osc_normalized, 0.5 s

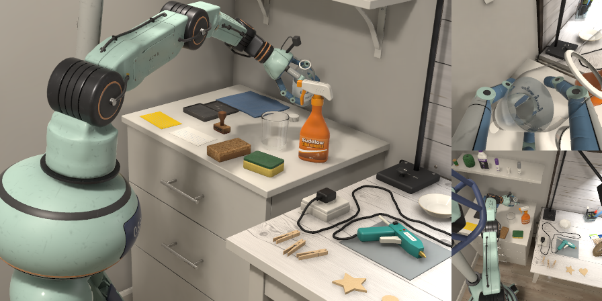R 459 646 160, 82 -1 -57, -38 -74 -55, 66, tips 0 -29 152, 34 22 150, -43 32 150. Camera 348 -1417 870, -6 91 -41, 100 7 2

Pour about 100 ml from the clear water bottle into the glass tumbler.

[-0.119, 0.041, 0.027, 0.410, 0.256, -0.269, 0.29, 0.000, 0.000, 0.000, 0.000, 0.000, 0.000, 0.000, 0.000, 0.000]
